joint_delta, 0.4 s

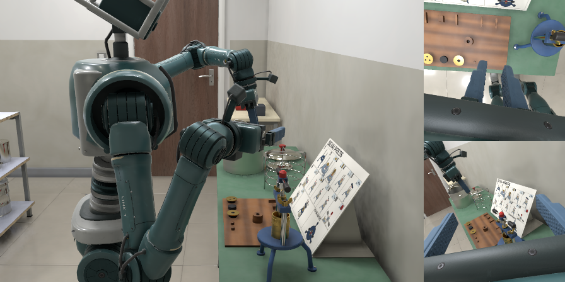R joints 2 22 57 139 -67 93 -21, 301 -279 460, 60 80 -7, 80 -61 -3, 110. L joints 111 45 -97 120 -86 82 57, 418 137 365, 24 -6 -97, -31 -95 -1, 22. Torso joints 498. Base. Camera 88 -1098 655, 15 96 -26, 99 -15 0

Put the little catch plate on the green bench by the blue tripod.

R501501500500500500501500 L485665456526476545426500 B500500500
